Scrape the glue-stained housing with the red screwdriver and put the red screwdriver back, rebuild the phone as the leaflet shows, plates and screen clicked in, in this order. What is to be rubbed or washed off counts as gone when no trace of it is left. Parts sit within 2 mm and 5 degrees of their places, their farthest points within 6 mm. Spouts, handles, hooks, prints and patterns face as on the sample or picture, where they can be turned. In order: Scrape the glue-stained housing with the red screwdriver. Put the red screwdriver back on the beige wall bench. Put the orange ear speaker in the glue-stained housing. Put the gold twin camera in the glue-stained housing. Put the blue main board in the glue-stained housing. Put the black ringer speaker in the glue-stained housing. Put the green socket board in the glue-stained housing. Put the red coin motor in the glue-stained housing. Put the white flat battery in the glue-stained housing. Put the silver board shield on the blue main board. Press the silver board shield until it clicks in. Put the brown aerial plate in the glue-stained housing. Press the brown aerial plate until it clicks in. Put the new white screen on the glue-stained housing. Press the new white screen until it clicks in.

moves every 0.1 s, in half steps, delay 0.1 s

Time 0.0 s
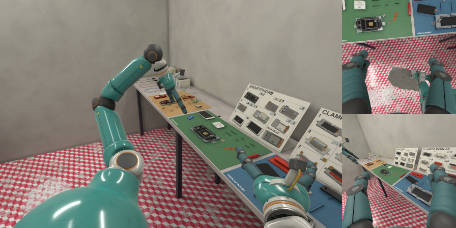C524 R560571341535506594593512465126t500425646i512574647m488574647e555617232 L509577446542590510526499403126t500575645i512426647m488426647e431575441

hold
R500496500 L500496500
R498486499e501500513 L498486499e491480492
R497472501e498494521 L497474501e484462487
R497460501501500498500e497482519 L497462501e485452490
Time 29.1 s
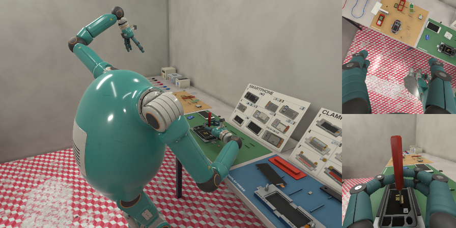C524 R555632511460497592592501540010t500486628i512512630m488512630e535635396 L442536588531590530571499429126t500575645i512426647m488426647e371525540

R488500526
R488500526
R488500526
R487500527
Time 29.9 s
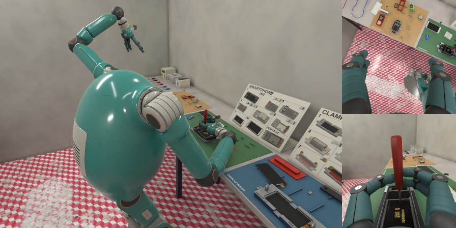C524 R553632516460497592592502540010t500485629i512512630m488512630e534636400 L442536588531590530571499429126t500575645i512426647m488426647e371525540

R516502465
R516502465
hold
R498502505
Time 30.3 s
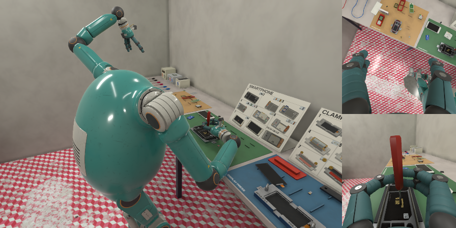C524 R556632509461497592592501540010t500485629i512512629m488512630e535636396 L442536588531590530571499429126t500575645i512426647m488426647e371525540

R490502525
R488502533
R487502531
R487500531
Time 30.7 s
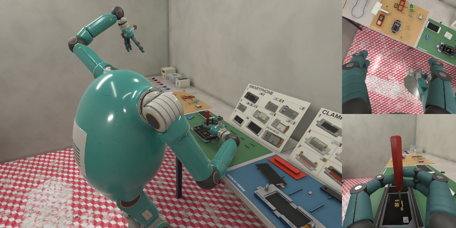C524 R554632515460497592592501540010t500485629i512512630m488512629e535636400 L442536588531590530571499429126t500575645i512426647m488426647e371525540

hold
R504502494
R512502474
R515502468
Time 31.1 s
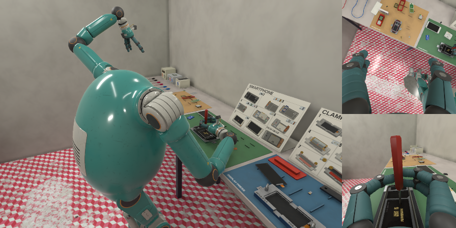C524 R554632516460497592592502540010t500485629i512512629m488512629e535636400 L442536588531590530571499429126t500575645i512426647m488426647e371525540

R517502467
R516502470
R509502482
R500502504
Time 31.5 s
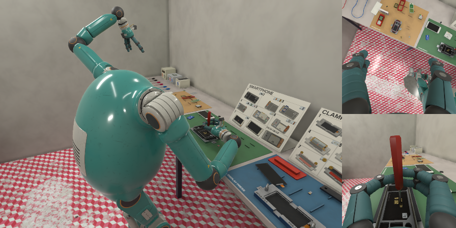C524 R557632510460497592592502540010t500485629i512512629m488512630e535636397 L442536588531590530571499429126t500575645i512426647m488426647e371525540

R491502522
R488500530
R488500530
R488502530
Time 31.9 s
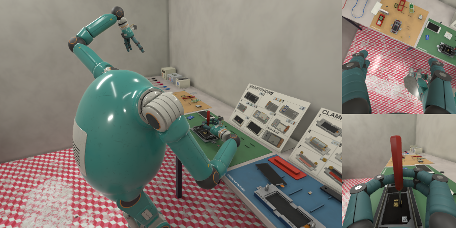C524 R555632515460497592592502540010t500485629i512512630m488512629e535635401 L442536588531590530571499429126t500575645i512426647m488426647e371525540

hold
R504500494
R512500476
R515502468
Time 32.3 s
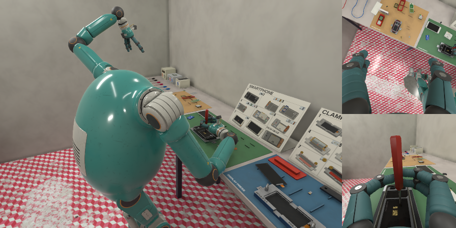C524 R554632516460497592592502540010t500485629i512512629m488512629e535635401 L442536588531590530571499429126t500575645i512426647m488426647e371525540

R513502469
R512502471
R514500479
R517502494
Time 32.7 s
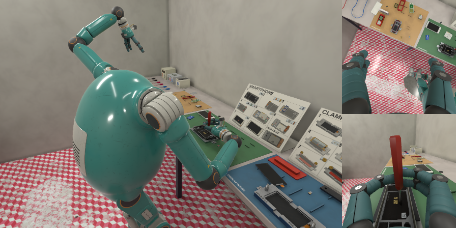C524 R557632510460497592592502540010t500485629i512512629m488512630e535635397 L442536588531590530571499429126t500575645i512426647m488426647e371525540

R514502502
hold
hold
hold
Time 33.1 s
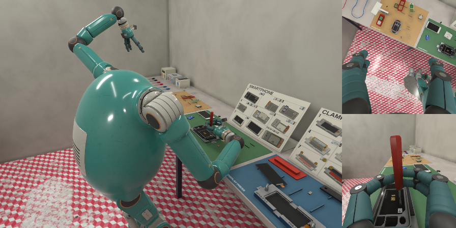C524 R559632510460497592592502540010t500485629i512512629m488512629e536635398 L442536588531590530571499429126t500575645i512426647m488426647e371525540

R499500507
R496500518
R491500527
R489502528
R489500528
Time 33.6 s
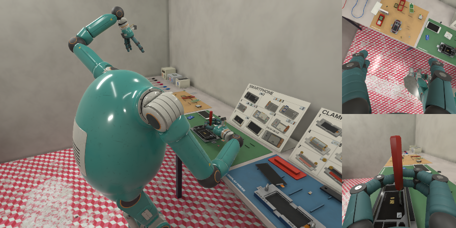C524 R558632514460497592592502540010t500485629i512512629m488512629e536635401 L443536588531590530571499429126t500575645i512426647m488426647e371525540

R492500529
R492502529
R489502528
R489502523
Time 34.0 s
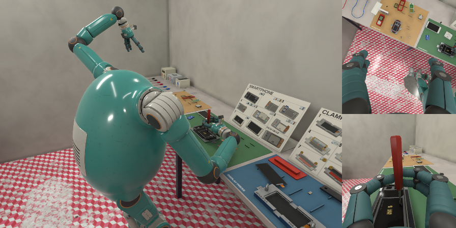C524 R557632520460497592592502540010t500485629i512512629m488512629e536634406 L442536588531590530571499429126t500575645i512426647m488426647e371525540

R492502515t500517488i500487493
hold
R500500496
R499502494
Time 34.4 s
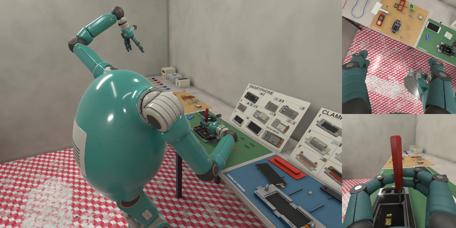C524 R555632522460497592592502540010t500485629i512512629m488512629e536634407 L442536588531590530571499429126t500575645i512426647m488426647e371525540

R497502499
R497500499
R503500487
R509502478
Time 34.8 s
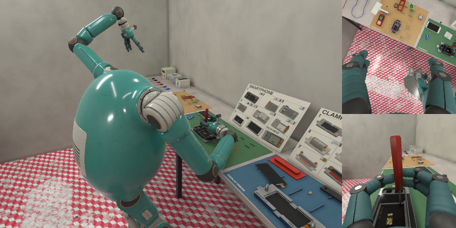C524 R555632522460497592592501540010t500485629i512512629m488512629e535635406 L442536588531590530571499429126t500575645i512426647m488426647e371525540

R510502475
R509500473
R509502473
R509502473
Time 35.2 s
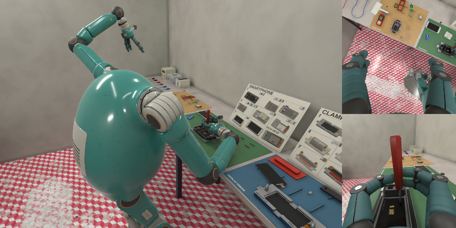C524 R557632516461497592592502540010t500485629i512512629m488512629e535635402 L442536588531590530571499429126t500575645i512426647m488426647e371525540

R509502473
hold
R498500505
R490500521
